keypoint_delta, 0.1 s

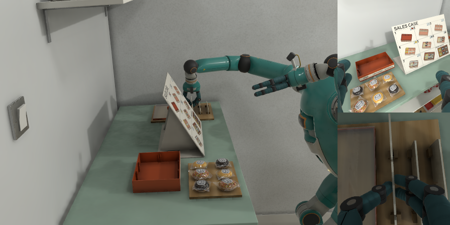R 86 616 2102, 1 91 41, 100 0 -3, 0, tips 0 -8 145, 12 7 146, -12 7 146. L 301 357 1350, -84 35 41, 48 14 86, 126, tips 0 75 145, 12 -74 147, -12 -74 147. Base. Camera 671, -2 30 95, 100 6 0

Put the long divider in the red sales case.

R500477500500499500500500500t500513494i500490495m500490496 L500500500
